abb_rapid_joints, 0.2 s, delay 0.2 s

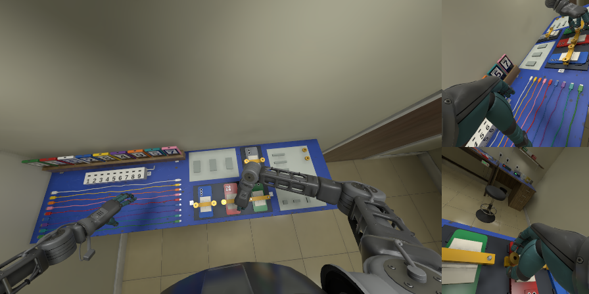R joints 26 42 -75 104 76 -76 -100, 220 -121 49, 0 0 -100, -89 45 1, 34, tips 15 22 124, 24 72 126, 7 71 125, -10 40 65. L joints 40 106 -100 124 -7 2 66, 252 414 155, 0 0 -100, -82 57 0, 96, tips 15 12 123, 21 -106 124, 4 -106 125, -13 -107 122. Torso joints 584. Base. Head -9 69. Camera 215 -9 864, 36 -5 -93, -15 -99 0
T_ROB_R: MoveAbsJ [25.6,42.1,-74.8,104.5,75.6,-76.2,-99.7], vmax, fine, tool0;
T_ROB_R: g_MoveTo 34.1;
T_ROB_R: Set_thumb [14.6,22.4,124.3];
T_ROB_R: Set_index [23.8,71.7,125.6];
T_ROB_R: Set_middle [6.8,71.4,125.3];
T_ROB_R: Set_ring [-10.0,39.9,65.4];
T_ROB_L: MoveAbsJ [40.2,106.3,-99.8,124.5,-7.4,1.8,65.8], vmax, fine, tool0;
T_ROB_L: g_MoveTo 96.0;
T_ROB_L: Set_thumb [15.0,12.0,123.1];
T_ROB_L: Set_index [21.1,-105.7,124.2];
T_ROB_L: Set_middle [4.0,-106.2,125.3];
T_ROB_L: Set_ring [-12.5,-106.9,121.5];
Set_torso [583.8];
Set_base [0.0,0.0,0.0];
Set_head [-8.6,68.7];

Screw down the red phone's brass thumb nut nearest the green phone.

T_ROB_R: MoveAbsJ [25.3,41.9,-75.1,105.0,75.1,-75.9,-99.0], vmax, fine, tool0;
T_ROB_R: g_MoveTo 33.9;
T_ROB_R: Set_thumb [14.7,22.5,124.4];
T_ROB_R: Set_index [24.0,71.9,125.4];
T_ROB_R: Set_middle [6.7,71.5,125.3];
T_ROB_R: Set_ring [-10.0,40.0,65.8];
T_ROB_L: MoveAbsJ [40.3,106.4,-99.8,124.5,-7.4,1.8,65.8], vmax, fine, tool0;
Set_head [-8.8,68.7];
